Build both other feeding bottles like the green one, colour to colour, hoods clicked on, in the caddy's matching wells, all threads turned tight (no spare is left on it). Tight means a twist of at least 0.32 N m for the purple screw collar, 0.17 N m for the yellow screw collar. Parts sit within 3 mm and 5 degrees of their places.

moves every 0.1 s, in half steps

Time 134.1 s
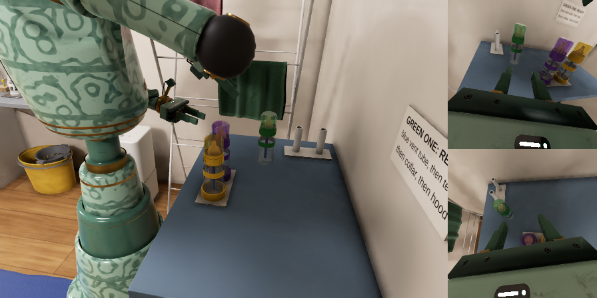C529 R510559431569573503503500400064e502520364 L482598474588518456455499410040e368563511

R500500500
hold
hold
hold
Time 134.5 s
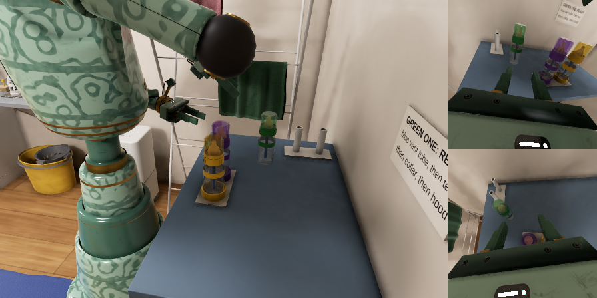C529 R510559431569573502503500400064e502520364 L482598474588518456455499410040e368563511

hold
hold
hold
hold
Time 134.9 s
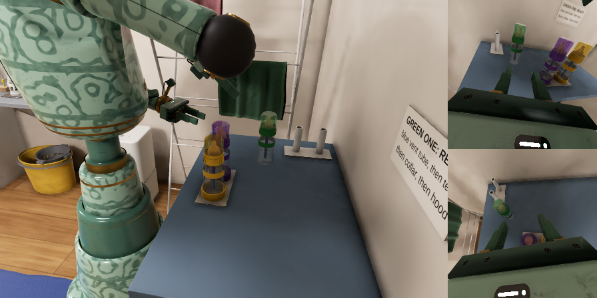C529 R510559431569573502503500400064e502520364 L482598474588518456455499410040e368563511

done
